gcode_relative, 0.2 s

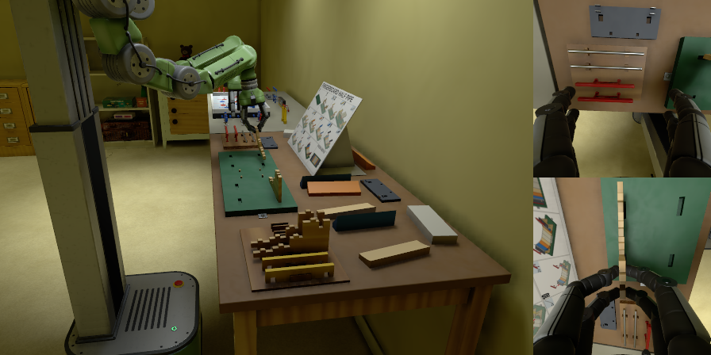R 482 158 905, 15 0 -99, -99 0 -15, 2, tips 19 -8 145, 18 10 146, -18 9 146, -18 -9 146. L 422 359 927, 0 0 -100, 1 -100 0, 126, tips 18 74 147, 18 -74 147, -18 -74 147, -18 74 147. Base. Camera 307 -1208 1259, 14 92 -37, 99 -15 0

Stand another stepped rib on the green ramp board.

T1 G91 G1 X-1.1 Y0.7 Z-6.1 A0.0 B0.0 C0.0 S0.0
T2 G91 G1 X0.1 Y0.5 Z-0.3
